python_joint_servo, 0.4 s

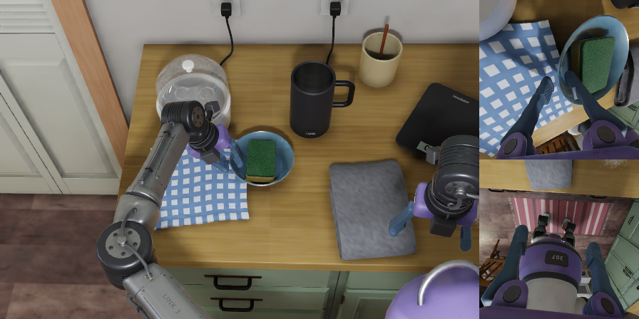R joints 117 5 -82 88 -63 100 -92, 374 46 302, 0 0 -100, 0 -100 0, 100. L joints 83 59 -89 62 111 -76 19, 583 456 51, 14 -38 -91, 31 -86 40, 21. Torso joints 270. Camera -104 201 1228, 50 17 -85, 24 -97 -5
right.servo_j([2.050, 0.082, -1.439, 1.535, -1.093, 1.740, -1.614])
right.gripper.move(0.100)
left.servo_j([1.456, 1.035, -1.546, 1.091, 1.946, -1.326, 0.339])
left.gripper.move(0.021)
torso.move(0.270)

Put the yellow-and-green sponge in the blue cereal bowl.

left.servo_j([1.447, 1.034, -1.545, 1.094, 1.944, -1.316, 0.340])
left.gripper.move(0.020)
